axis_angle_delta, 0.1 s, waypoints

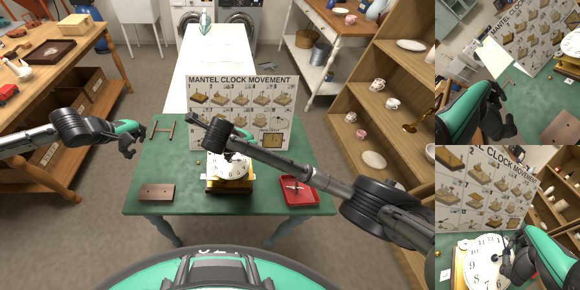R 417 -54 1012, 1 1 -100, 76 -65 1, 5, tips 18 32 106, 18 60 108, 6 44 64, -10 42 58, -22 41 52. L 426 253 1031, 1 1 -100, -97 25 0, 18, tips 17 -24 106, 17 -70 108, 6 -44 74, -10 -40 66, -22 -39 60. Base. Head 0 52. Camera 77 2 1488, 62 0 -78, 0 -100 0

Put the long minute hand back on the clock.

right position: -0.2 1.0 -1.0; rotation: -0.03 0.25 -0.97 0.8; gripper: 0.0; thumb: 0.0 0.2 -0.2; index: 0.0 -0.5 -0.2; middle: 0.0 0.0 0.0; ring: 0.0 0.0 0.1; little: 0.0 0.0 0.0
left position: 0.0 -0.1 0.1; gripper: 1.8; thumb: 0.0 0.0 0.0; index: 0.0 0.0 0.0; middle: 0.0 0.0 0.0; ring: 0.0 0.0 0.0; little: 0.0 0.0 0.0
base: 0.0 0.0 0.0
head: -0.7 -0.7
